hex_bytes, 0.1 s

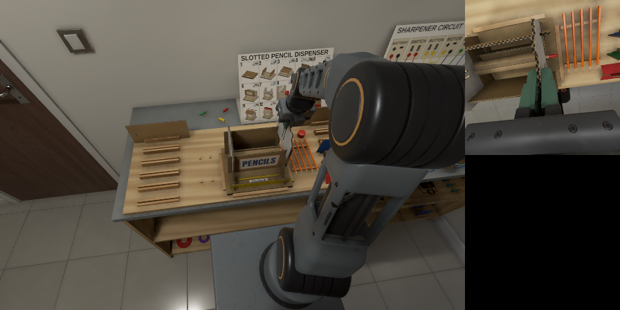R 179 506 486, -4 96 26, 99 0 13, 4. Base. Head -8 55. Camera 753, 0 82 57, 100 0 0

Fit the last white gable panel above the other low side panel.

7FE801817800800800FFF800800800800800
